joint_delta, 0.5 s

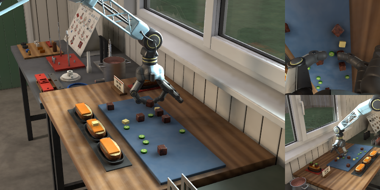R joints -13 65 -19 67 21 51 10, 906 42 62, 1 -2 -100, 95 -33 1, 28, tips 0 -27 158, 30 125 157, 0 24 160, -30 125 157. Torso joints 575. Base. Camera 126 -1288 800, 44 79 -42, 87 -49 0

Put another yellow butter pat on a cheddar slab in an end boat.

R510554495393501544543500t500501500i500499500m500500500r500500500 B500500500
